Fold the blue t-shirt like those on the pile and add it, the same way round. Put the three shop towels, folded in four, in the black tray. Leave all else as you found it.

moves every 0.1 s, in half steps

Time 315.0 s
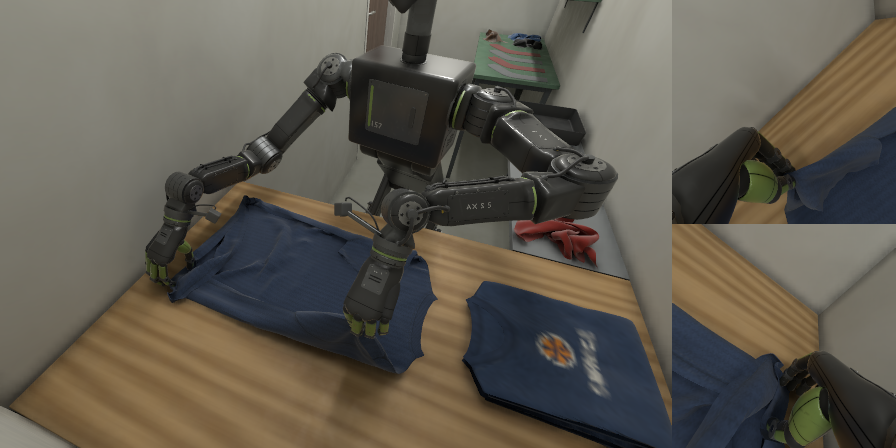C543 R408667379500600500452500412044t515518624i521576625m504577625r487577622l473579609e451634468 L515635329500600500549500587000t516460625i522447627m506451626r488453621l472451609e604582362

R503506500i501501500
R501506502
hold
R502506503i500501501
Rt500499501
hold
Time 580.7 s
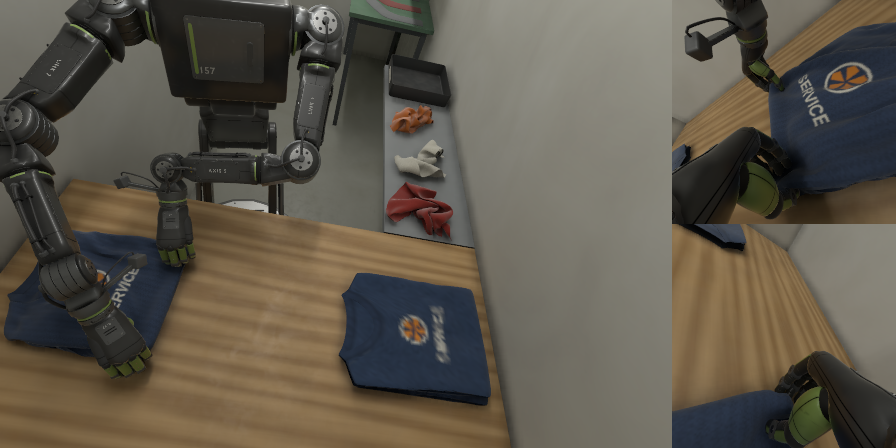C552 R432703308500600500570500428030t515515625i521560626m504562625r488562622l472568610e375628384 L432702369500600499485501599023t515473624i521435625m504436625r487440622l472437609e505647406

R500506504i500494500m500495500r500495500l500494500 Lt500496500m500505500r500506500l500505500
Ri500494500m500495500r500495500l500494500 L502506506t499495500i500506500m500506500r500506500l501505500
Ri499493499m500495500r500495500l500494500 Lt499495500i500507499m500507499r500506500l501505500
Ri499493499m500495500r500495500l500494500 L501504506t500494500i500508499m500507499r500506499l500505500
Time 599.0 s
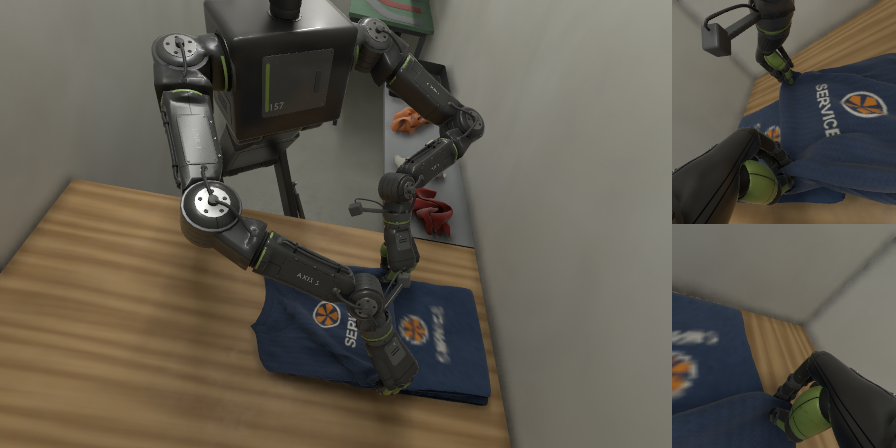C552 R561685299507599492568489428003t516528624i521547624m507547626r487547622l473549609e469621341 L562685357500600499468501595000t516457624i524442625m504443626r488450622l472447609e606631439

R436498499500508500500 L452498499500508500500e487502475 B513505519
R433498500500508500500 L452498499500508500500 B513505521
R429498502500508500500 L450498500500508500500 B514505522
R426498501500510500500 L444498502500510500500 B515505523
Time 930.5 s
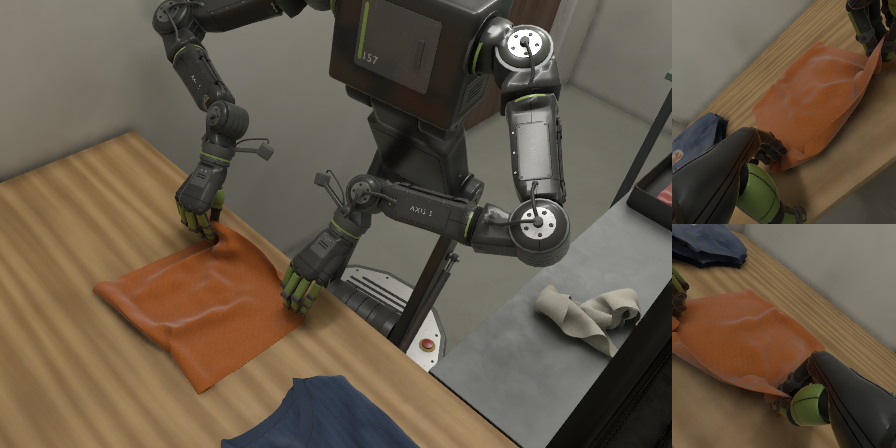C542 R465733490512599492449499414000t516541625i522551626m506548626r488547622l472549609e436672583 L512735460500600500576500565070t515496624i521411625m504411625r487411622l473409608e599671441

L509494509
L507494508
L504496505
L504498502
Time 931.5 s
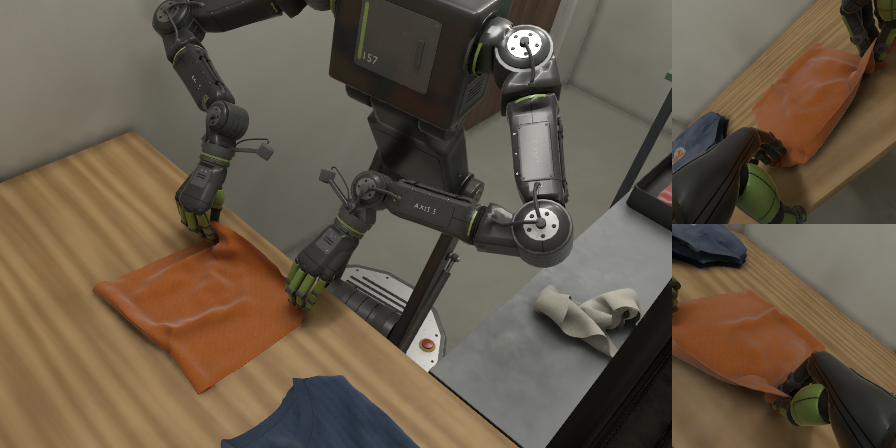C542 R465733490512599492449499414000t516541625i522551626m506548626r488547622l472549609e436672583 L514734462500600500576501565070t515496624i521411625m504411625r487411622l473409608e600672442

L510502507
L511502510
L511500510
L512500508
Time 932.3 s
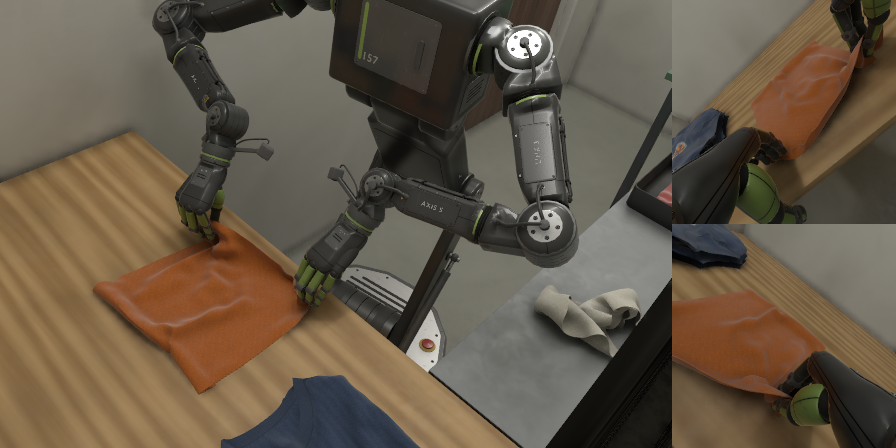C542 R465733490512599492449499414000t516541625i522551626m506548626r488547622l472549609e436672583 L518735466499600499576501565070t515496624i521411625m504411625r487411622l473409608e603673442

L513498509
L513500509
L513500509
L512500508
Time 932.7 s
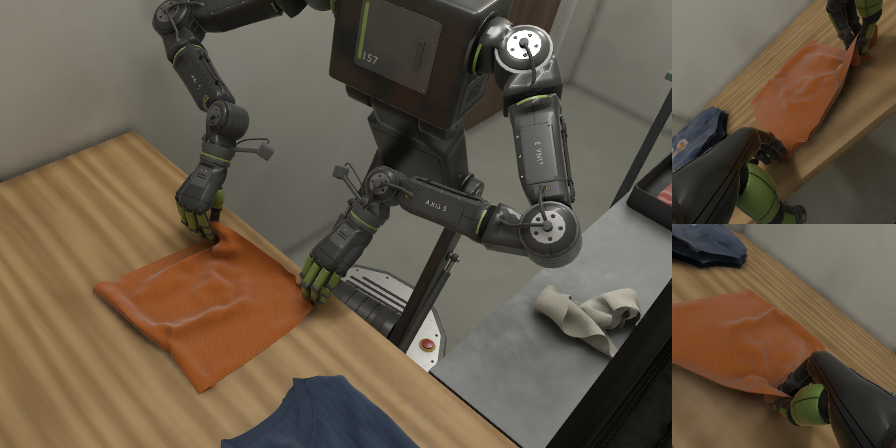C542 R465733490512599492449499414000t516541625i522551626m506548626r488547622l472549609e436672583 L521736467500600499576501565070t515496624i521411625m504411625r487411622l473409608e604673443

L512498508
L510498507
L508500506
L506500505
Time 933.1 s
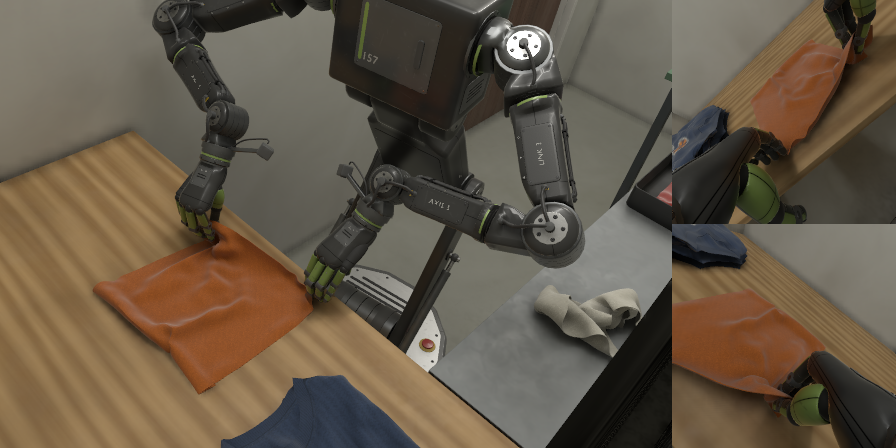C542 R465733490512599492449499414000t516541625i522551626m506548626r488547622l472549609e436672583 L523736469499600499576501565070t515496624i521411625m504411625r487411622l473409608e605674443

hold
hold
hold
L504492502t500488500i500512500m500512500r500511500l500512501
L504486502
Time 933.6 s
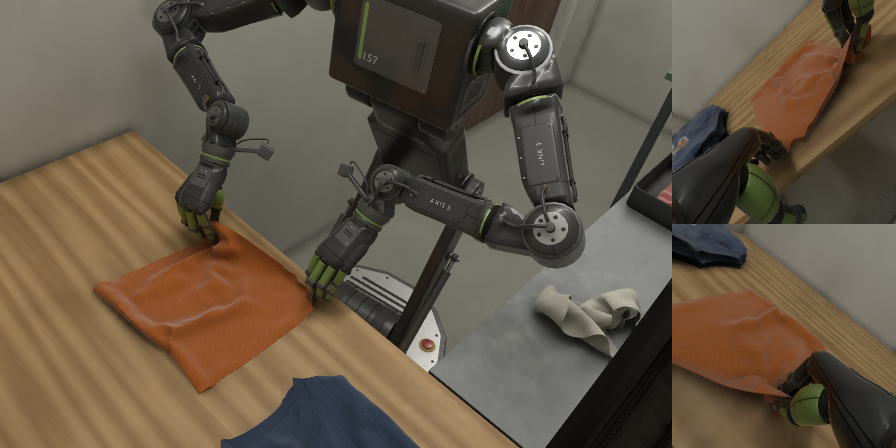C542 R465733490512599492449499414000t516541625i522551626m506548626r488547622l472549609e436672583 L523736469500600499576501565069t515495624i521411625m504411625r487411622l473410609e606674443

L504480502502500501500t500489500i500511500m500512500r500511500l500510500
L504476502t500497500i500502500m500501500r500506500
L502472501t501486498i500507499m500503499r500506500l500504500
L502472501t500499500i500502500m500501500r500501500l500501500
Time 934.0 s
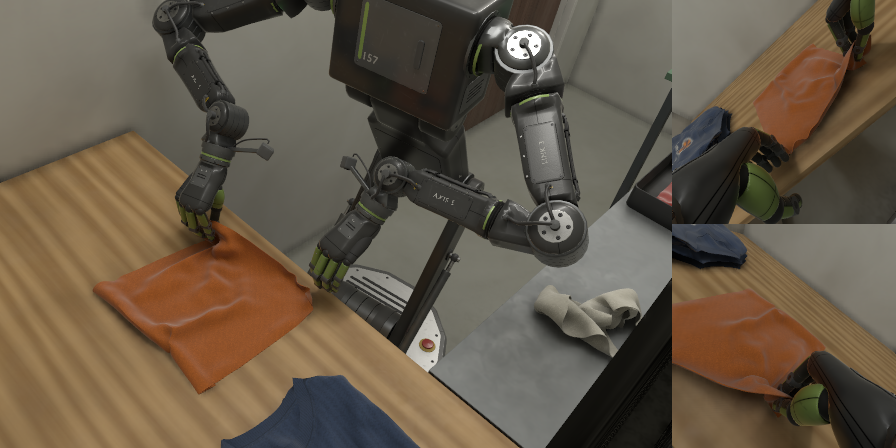C542 R465733490512599492449499414000t516541625i522551626m506548626r488547622l472549609e436672583 L523731469499600500576500565041t515480624i521425625m504423625r487426622l473423610e606672442

L502476501501502498500t501489498i500508499m500506499
L500480500t500504501i500498501m500501501
L497482496500502500500i500498500
L495482493500504500500t499506501e497484492
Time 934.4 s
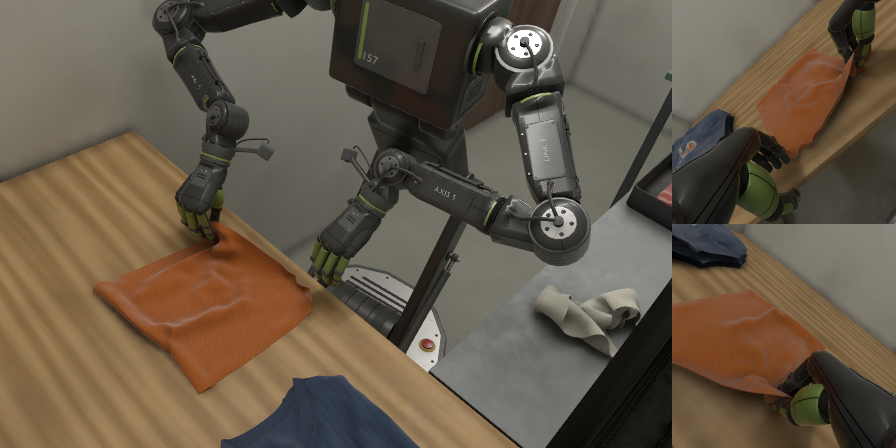C542 R465733490512599492449499414000t516541625i522551626m506548626r488547622l472549609e436672583 L523727469500600501577499564035t516477624i521428626m504427625r487425622l473424610e606670441

L492482489i500499500m500499500e494480490
L490484484500504500500
L486488479500504500500
L483488476500504500500
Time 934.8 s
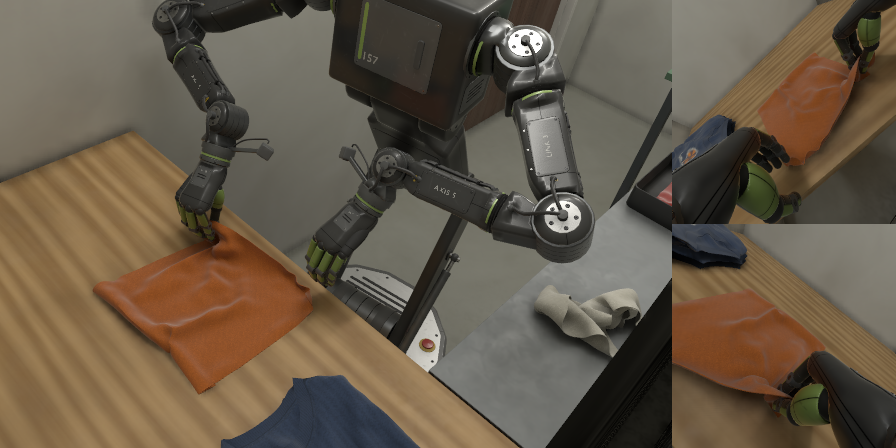C542 R465733490512599492449499414000t516541625i522551626m506548626r488547622l472549609e436672583 L521723465500600501579499561040t515481625i521426626m504425626r487425622l473423610e605666439

L484490478
L484492478499502502500
L487494482499502502500
L491496486500502500500
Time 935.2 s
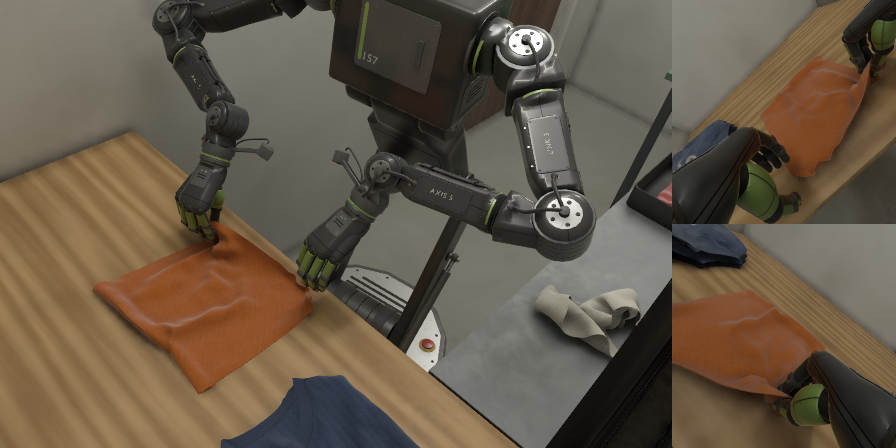C542 R465733490512599492449499414000t516541625i522551626m506548626r488547622l472549609e436672583 L517722461500600501580500560040t515481625i521426626m504425626r487425622l473423610e605664439

L497496494500502500500
L499498497
hold
hold
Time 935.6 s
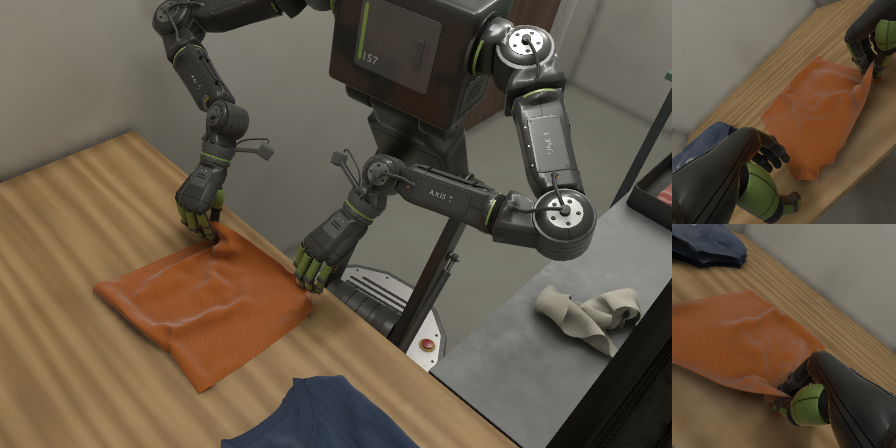C542 R465733490512599492449499414000t516541625i522551626m506548626r488547622l472549609e436672583 L516722460500600501581500559040t515481625i521426626m504425626r487425622l473423610e604664438

L498500499499500502500
L491500495497502505500
L486502493495502506500
L484506492494502508500
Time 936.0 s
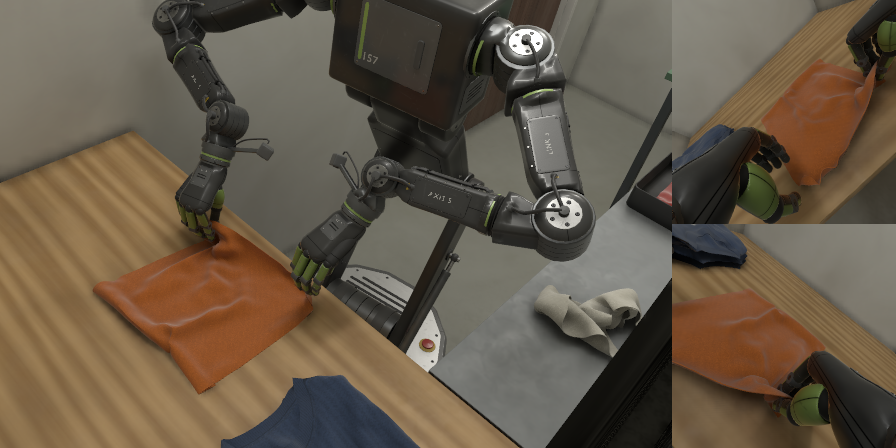C542 R465733490512599492449499414000t516541625i522551626m506548626r488547622l472549609e436672583 L515722459498600499581502558040t515481625i521426626m504425626r487425622l473423610e604664439

L482508491494504508500
L482510491493504510500
L482510491492504512500
L486512493494502512500
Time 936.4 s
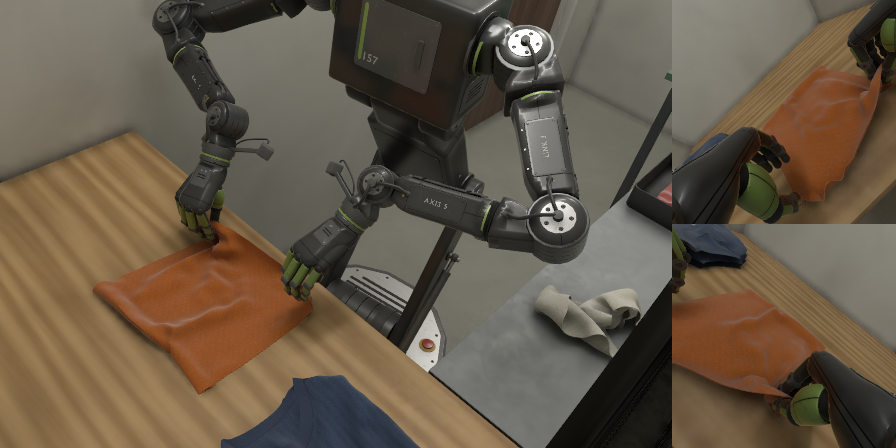C542 R465733490512599492449499414000t516541625i522551626m506548626r488547622l472549609e436672583 L510725456490599493582512556040t515481625i521426626m504425626r487425622l473423610e604667440

L489512494494502511500e503508504
L492514494493504510500
L494514495492504512500
L498516499493504510500
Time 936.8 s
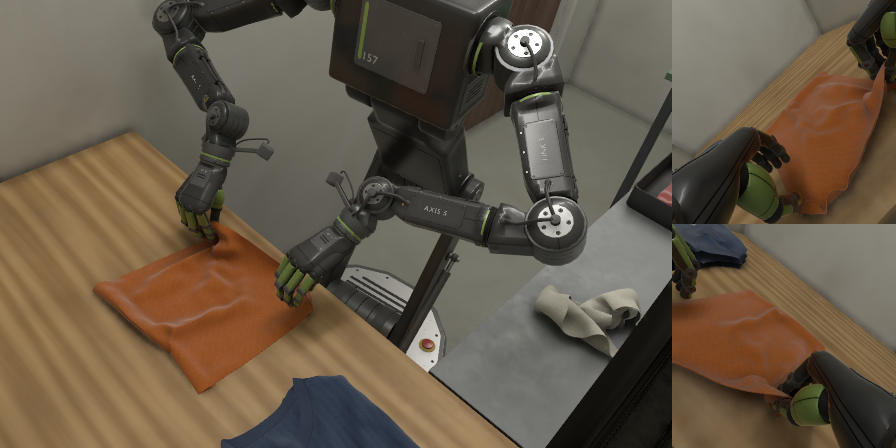C542 R465733490512599492449499414000t516541625i522551626m506548626r488547622l472549609e436672583 L507728454482598489582521553040t515481625i521426626m504425626r487425622l473423610e605670441

L502516501495502506500
L504518502
L501518503
L501518503
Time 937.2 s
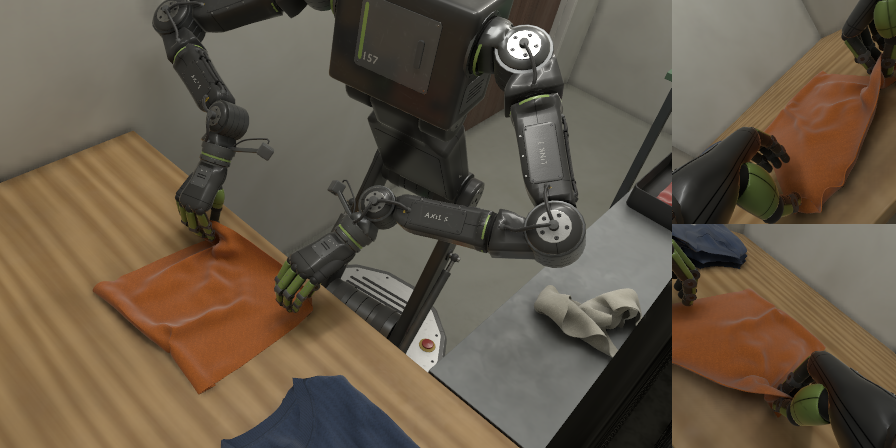C542 R465733490512599492449499414000t516541625i522551626m506548626r488547622l472549609e436672583 L507732454480597487582524552040t515481625i521426626m504425626r487425622l473423610e605673443

L502514501
L502510501
L502506501
hold
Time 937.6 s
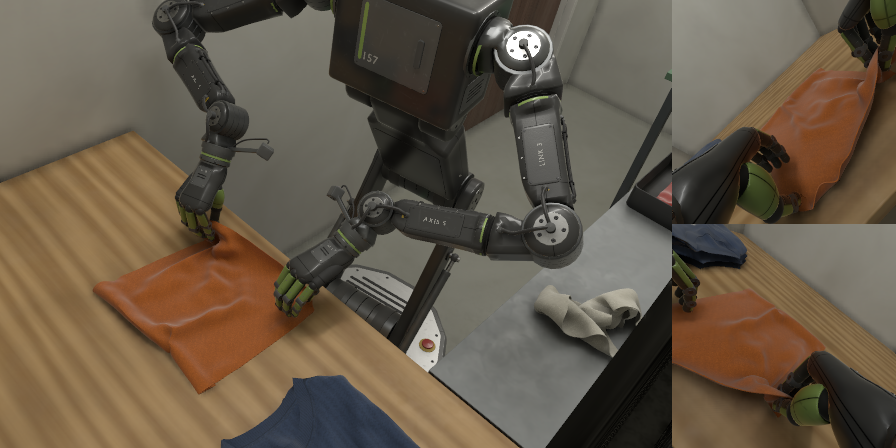C542 R465733490512599492449499414000t516541625i522551626m506548626r488547622l472549609e436672583 L507735454480597487582524552040t515481625i521426626m504425626r487425622l473423610e605674443

hold
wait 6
L500500500
hold
L502500501
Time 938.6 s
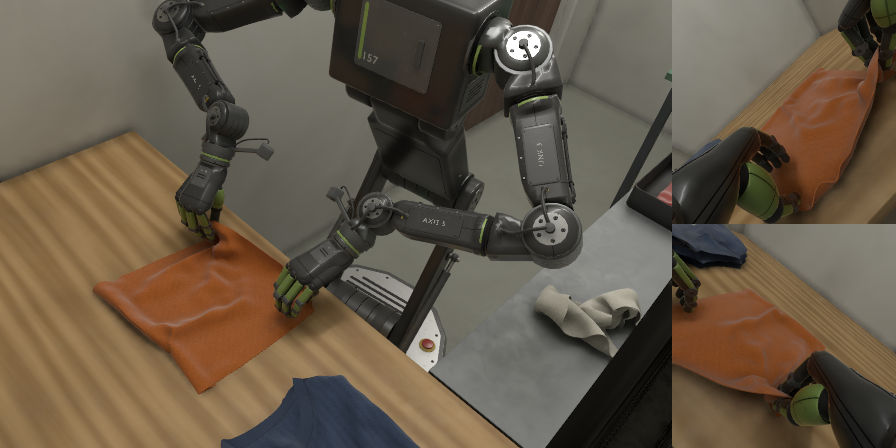C542 R465733490512599492449499414000t516541625i522551626m506548626r488547622l472549609e436672583 L507735454480597487582524552040t515481625i521426626m504425626r487425622l473423610e605674443

L507500499
L513500498
L514500498
L515500497
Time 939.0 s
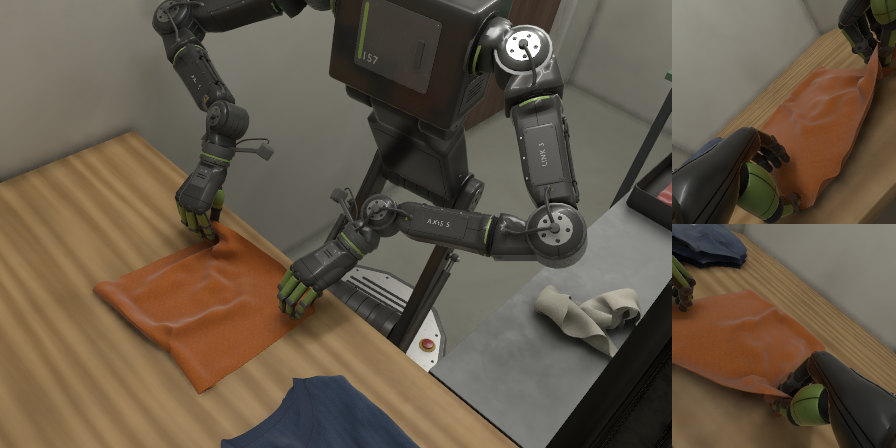C542 R465733490512599492449499414000t516541625i522551626m506548626r488547622l472549609e436672583 L509736454480597487582524552040t515481625i521426626m504425626r487425622l473423610e607674444

L515500497
L514500498
L514500498
L515500497
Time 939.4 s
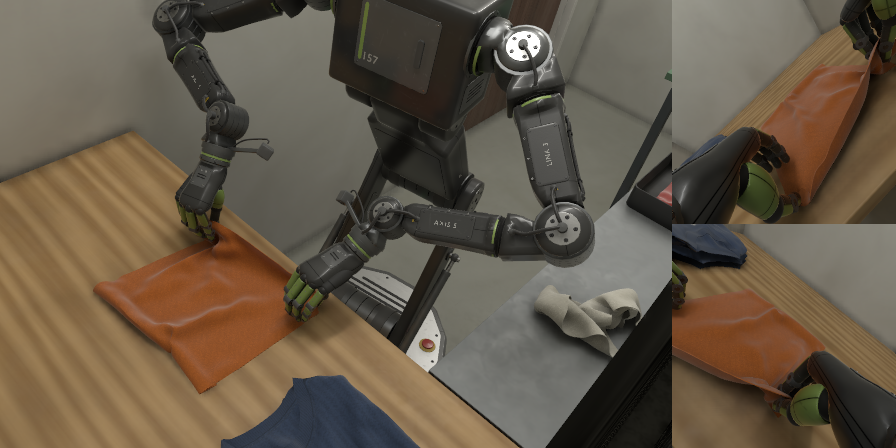C542 R465733490512599492449499414000t516541625i522551626m506548626r488547622l472549609e436672583 L511736453480597487582524552040t515481624i521426626m504425626r487425622l473423610e610674444

L515500497
L515500497
L515502497
L515502497
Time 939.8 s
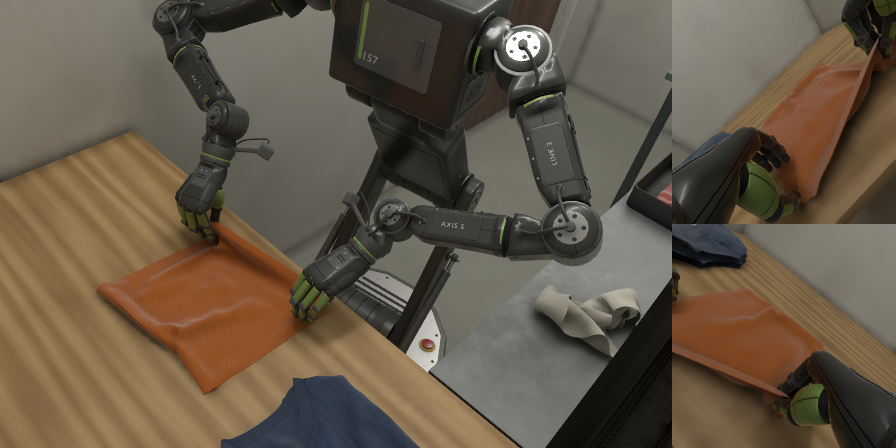C542 R465733490512599492449499414000t516541625i522551626m506548626r488547622l472549609e436672583 L514736452480597487582524552039t516479624i521426626m504425626r487425622l473423610e613673444

L515500497
L515500497t498503500
L514502498t498503500
L514502498t498504500
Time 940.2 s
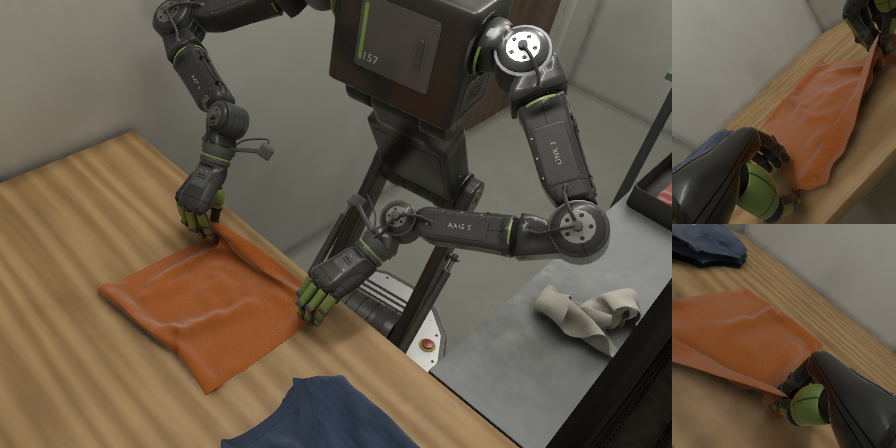C542 R465733490512599492449499414000t516541625i522551626m506548626r488547622l472549609e436672583 L517737451480597487582524552039t516479624i521426626m504425626r487425622l473423610e616672444

L515500497
L515500497
L515502497
L513502498
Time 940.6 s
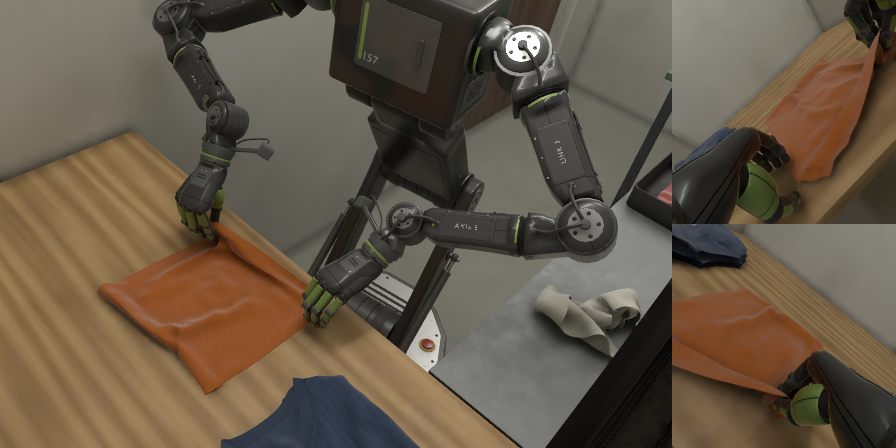C542 R465733490512599492449499414000t516541625i522551626m506548626r488547622l472549609e436672583 L519737451480597487582524552039t515480624i521426626m504425626r487425622l473423610e619671445

L510502498
Lt498504501
hold
hold
L504494500
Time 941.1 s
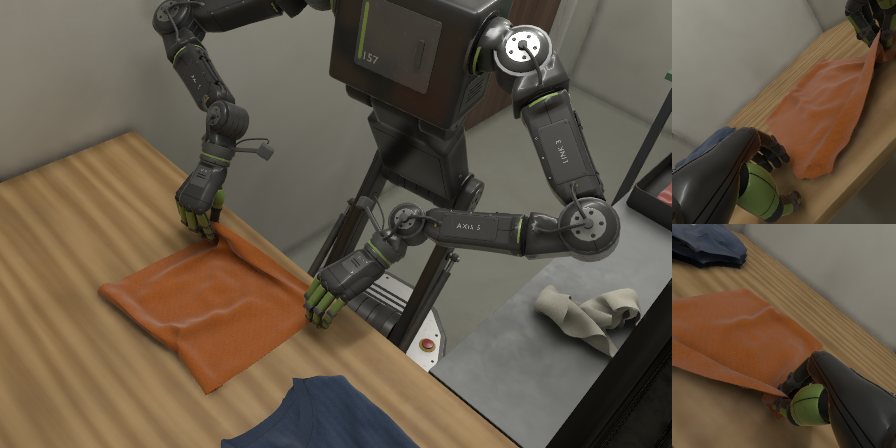C542 R465733490512599492449499414000t516541625i522551626m506548626r488547622l472549609e436672583 L520737450480597487582524552039t515479624i521426626m504425626r487425622l473423610e620671445

L507490499t498505501
L506480501t499503500
L505474503500500500500t501498500
L501470503503498495500t501497499
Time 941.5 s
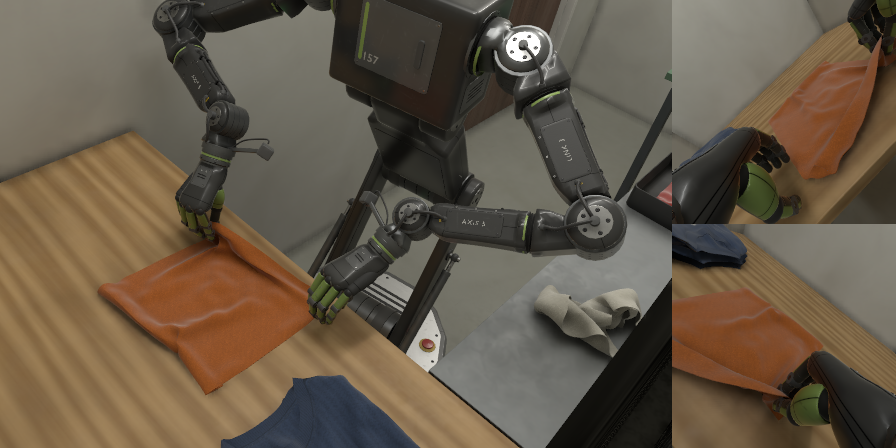C542 R465733490512599492449499414000t516541625i522551626m506548626r488547622l472549609e436672583 L522733450480597487582523552042t514483625i521426626m504425626r487425622l473423610e621669445

L498472504506498492500
L494474508509498487500
L493474510511498483500
L486474513511498483500
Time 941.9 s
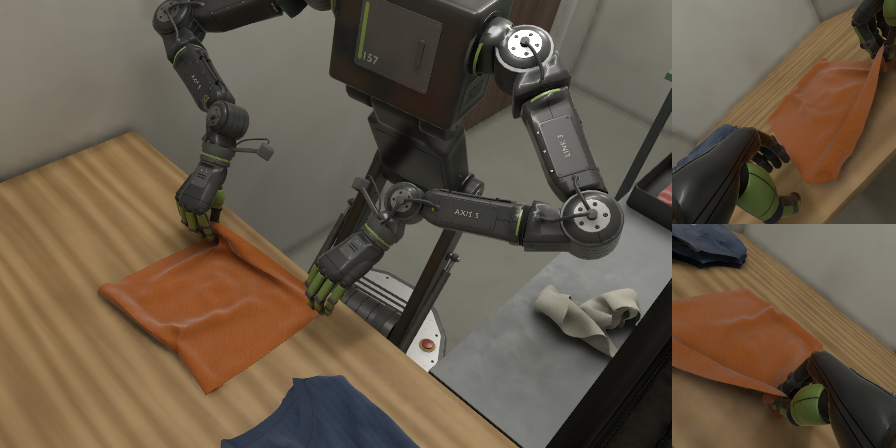C542 R465733490512599492449499414000t516541625i522551626m506548626r488547622l472549609e436672583 L521727452491599494583511555041t515481624i521426626m504425626r487425622l473423610e617665441

L484478519511498483500
L485482517509498487500
L489486512507498490500e469488491
Le480490494
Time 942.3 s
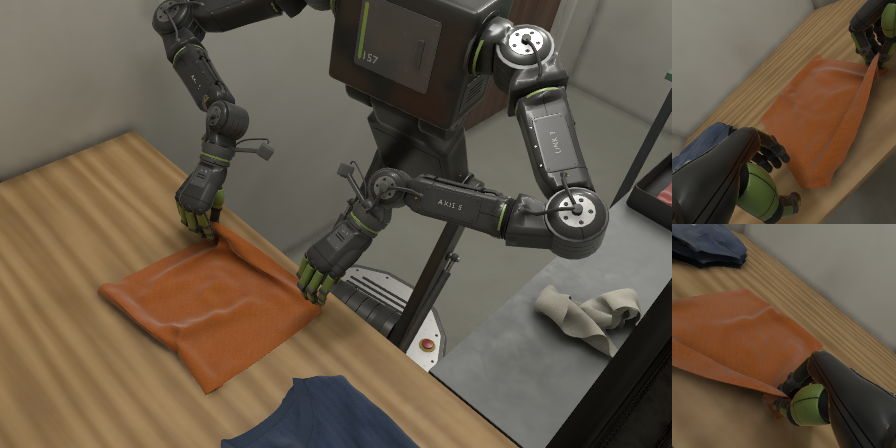C542 R465733490512599492449499414000t516541625i522551626m506548626r488547622l472549609e436672583 L518724455500600500583500556041t515481624i521426626m504425626r487425622l473423610e609663439

hold
hold
hold
L499502502t500504500i500496500m500496500r500496500l500496500
L495508502
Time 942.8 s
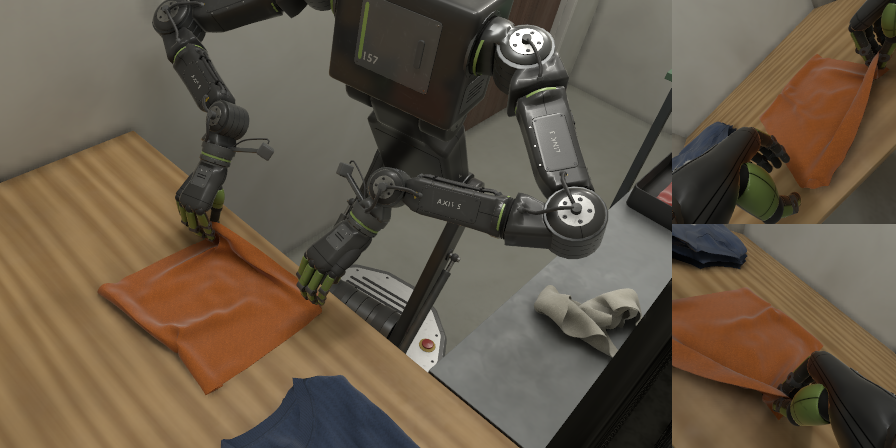C542 R465733490512599492449499414000t516541625i522551626m506548626r488547622l472549609e436672583 L518725455500600500583500556042t515482624i521425626m504424626r487424622l473422610e608662438

L491514504
L489518503
L489522503498500499500
L493522505
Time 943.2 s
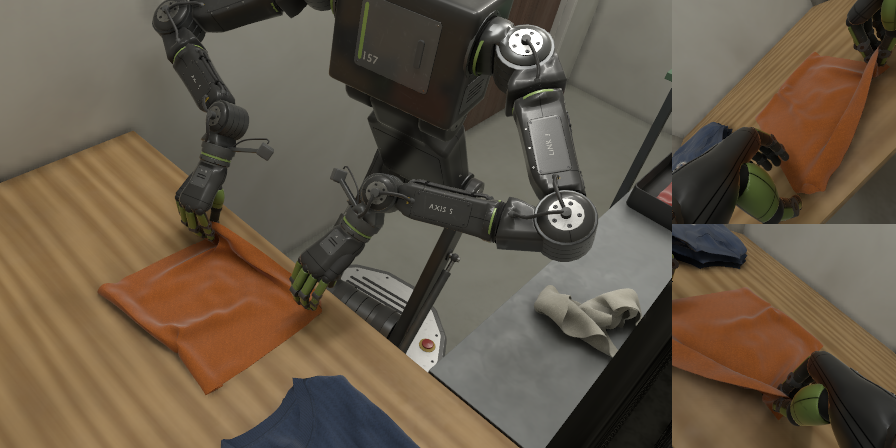C542 R465733490512599492449499414000t516541625i522551626m506548626r488547622l472549609e436672583 L515729456500600500583500556048t514485624i521422626m504421626r487421622l473420610e605665439

L496522503
L499522502
L501524503
L502522501
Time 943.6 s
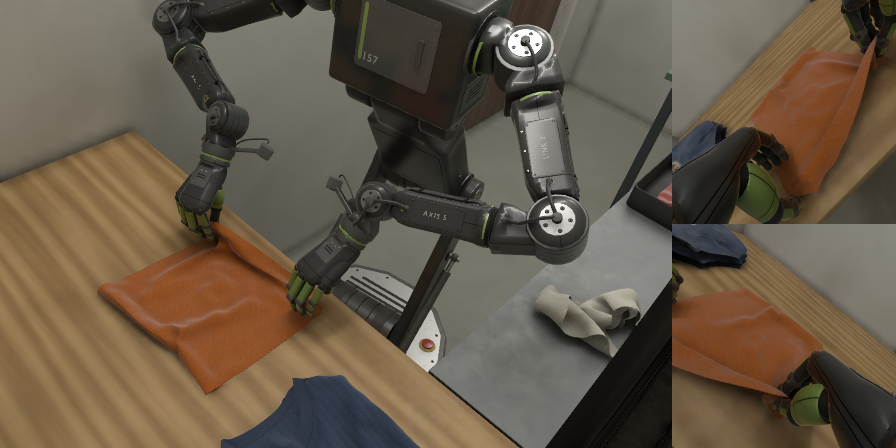C542 R465733490512599492449499414000t516541625i522551626m506548626r488547622l472549609e436672583 L514734456500600500583500556048t514485624i521422626m504421626r487421622l473420610e604668440

L502518501
L502512501
hold
hold
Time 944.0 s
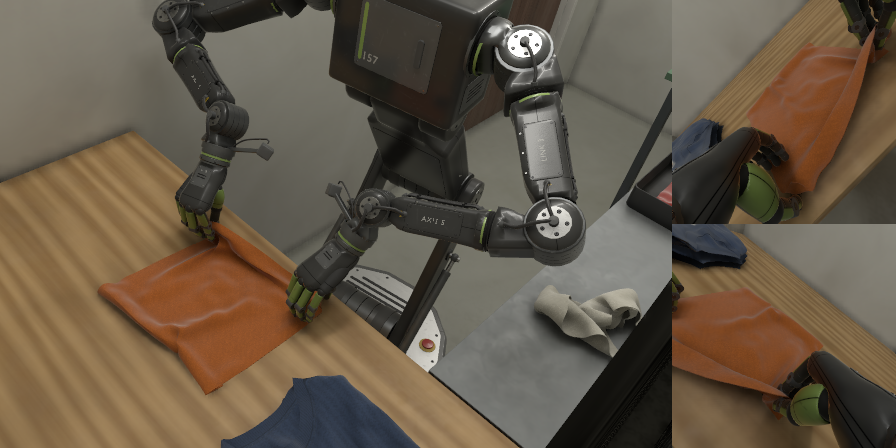C542 R465733490512599492449499414000t516541625i522551626m506548626r488547622l472549609e436672583 L514737456500600500583500556048t514485624i521422626m504421626r487421622l473420610e604670441

hold
L502500501
L502502501
L502504501
L502504501
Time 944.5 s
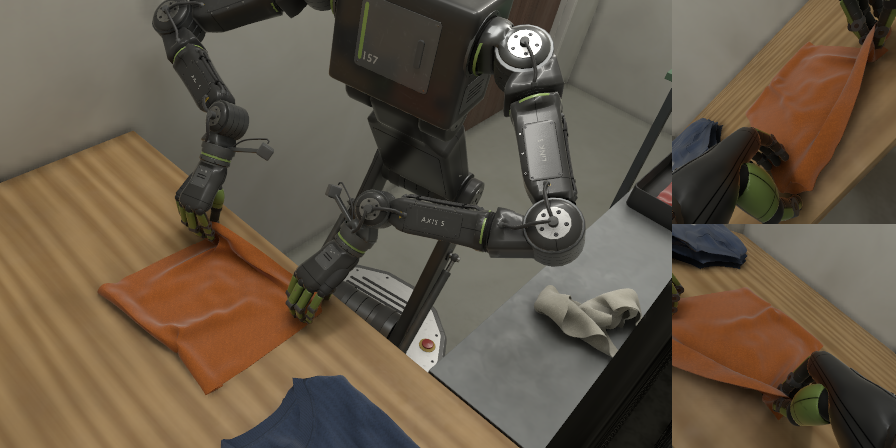C542 R465733490512599492449499414000t516541625i522551626m506548626r488547622l472549609e436672583 L514738456500600500583500556048t514485624i521422626m504421626r487421622l473420610e604670441

L502506501
L502506501
hold
Li500499500
hold
Lm501499500
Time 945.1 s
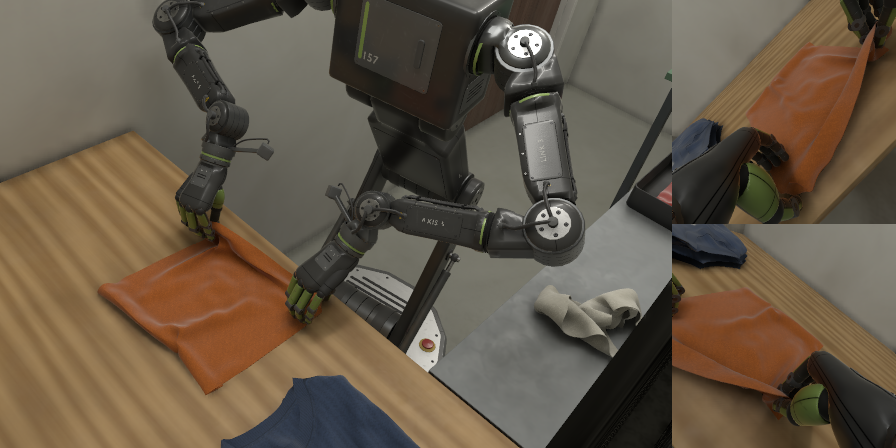C542 R465733490512599492449499414000t516541625i522551626m506548626r488547622l472549609e436672583 L514738456499600499583501556048t514485624i521423625m504422625r487421622l473420610e604671441

Li500498500
Lt501495500i500504500m500504500r500506500l500503500
hold
Li500504500m500504500r500506500l500503500
Lt500496500i500505500m500504500r500506500l500503500
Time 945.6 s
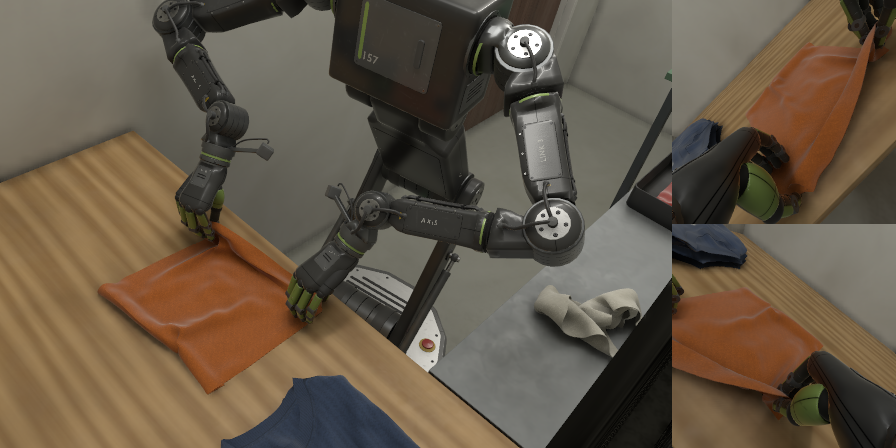C542 R465733490512599492449499414000t516541625i522551626m506548626r488547622l472549609e436672583 L514738456499600499583501556041t515481624i521425625m504425625r487427622l473423610e604671441

L504506502t500496500m500504500r500506500l500503500
Lt500496500i500505500m500504500r500506500l500503500
Lt500496500i500505500m500504500r500506500l500504500
L504504502t500495500m500504500r500506500
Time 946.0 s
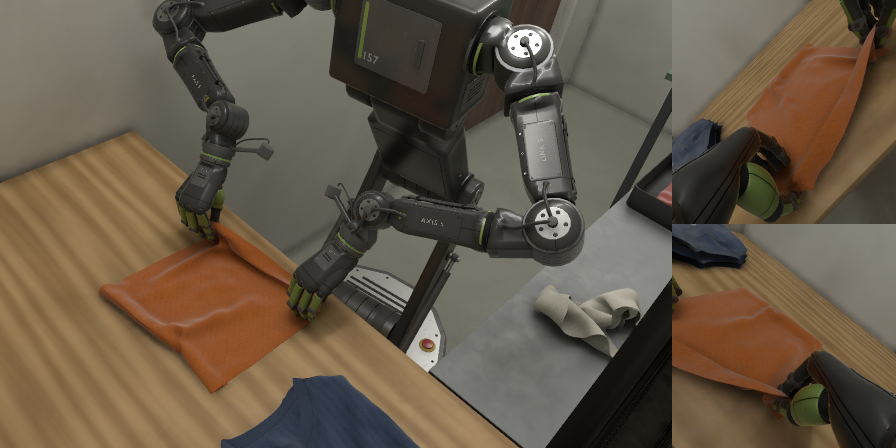C542 R465733490512599492449499414000t516541625i522551626m506548626r488547622l472549609e436672583 L514738456499600500583501556034t515479624i521430625m504430625r487435622l473427610e604671441

Lt500495500i500505500m500504500r500506500l500504500
Lt500495500i500505500m500504500r500506500l500505500
Lt500495500i500505500m500504500r500506499l500505500
Lt500494500i500505500m500504500r500506499l500506500
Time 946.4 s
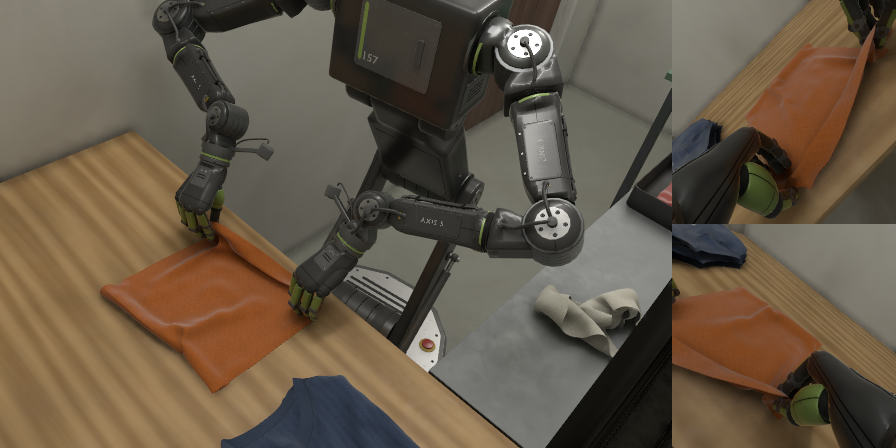C542 R465733490512599492449499414000t516541625i522551626m506548626r488547622l472549609e436672583 L514738456500600500583501556023t515473625i521435625m504436625r487444622l472433610e604671441

Lt500494500i500505500m500504500r500506500l500506500
Lt500494500i500505500m500505500r500505500l500506500
Lt500494500i500506500m500505500r500505500l500506500
Lt500494500i500506500m500505500r500505500l500506500
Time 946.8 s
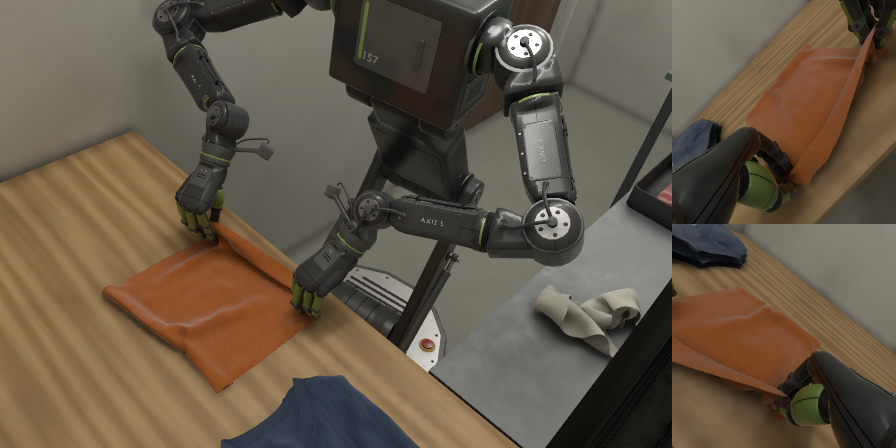C542 R465733490512599492449499414000t516541625i522551626m506548626r488547622l472549609e436672583 L514738456499600500583501556010t515466625i521441626m504442625r487450622l472441610e604671441

L506506501t500494499i500506499m500505500l500506500
Lt500494499i500507499m500505500l500506499
Lt500494500i500506500m500505500l500506499
Li500506500m500505500l501505500
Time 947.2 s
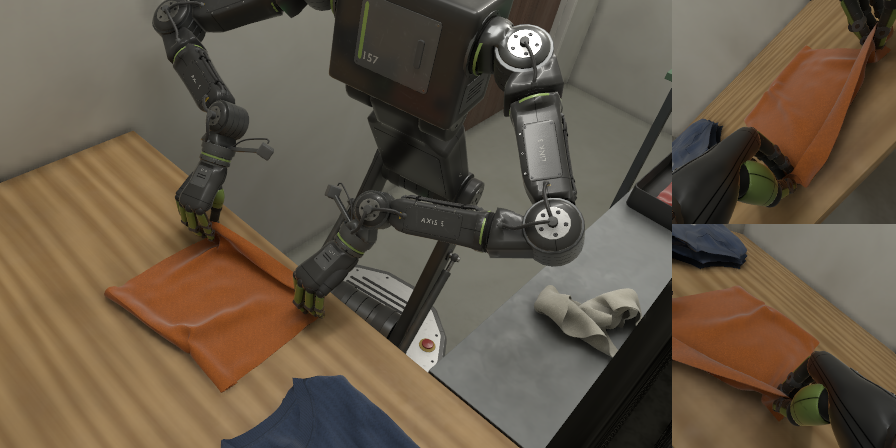C542 R465733490512599492449499414000t516541625i522551626m506548626r488547622l472549609e436672583 L514738456499600500583501556002t515463625i521446627m504446626r487453622l472449609e604671441

Lt500498499i500501499m500506499
Lt500495499i500504499m500502499
L504506502t501481494i499512496m501505497
Lt503468487i498517493m501508496
Lt505460479i497522489m501511494
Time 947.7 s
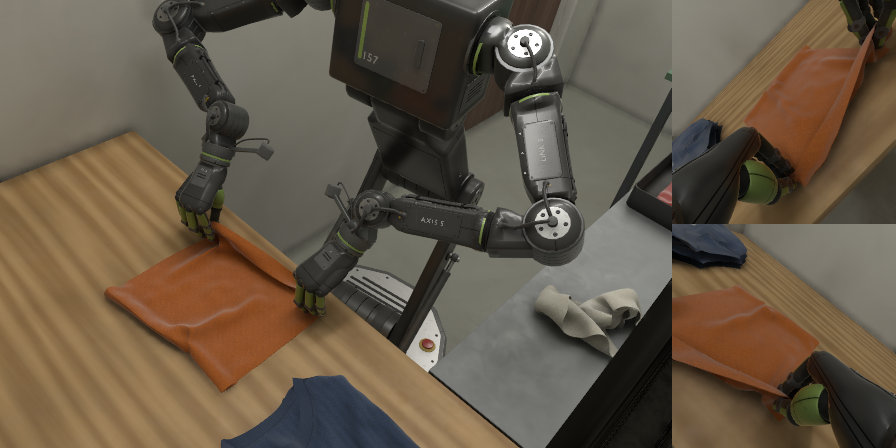C542 R465733490512599492449499414000t516541625i522551626m506548626r488547622l472549609e436672583 L514738456500600500583500556000t515462626i521448626m504447626r487453622l473451609e604671441

Lt505461480
hold
L504504502
L504504502
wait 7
L504506502
hold
hold
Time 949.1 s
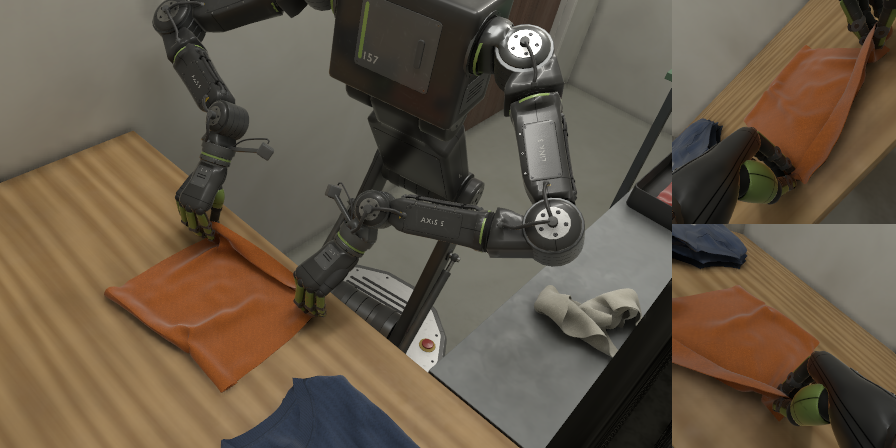C542 R465733490512599492449499414000t516541625i522551626m506548626r488547622l472549609e436672583 L514738456500600500583500556000t516461625i523447626m504447626r487453622l473451609e604671441

L504504502
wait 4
R502496501 L502502501
R502494501 L503498499
R500490500502500501500 L501490498502500501500
R500488500 L499482497
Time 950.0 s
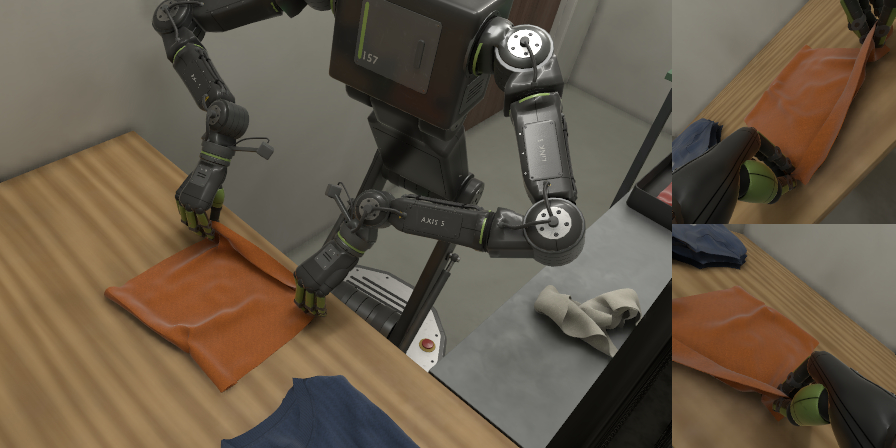C542 R464732490511599493449500414000t516541625i522551626m506548626r488547622l472549609e436671583 L514737456500600500583500556000t516460625i523447626m504447626r487453622l473451609e604670441

R503488499 L499478497502500501500
R502488501 L501478498502500501500
R502486501 L498478499
R500486500 L498478499502500501500
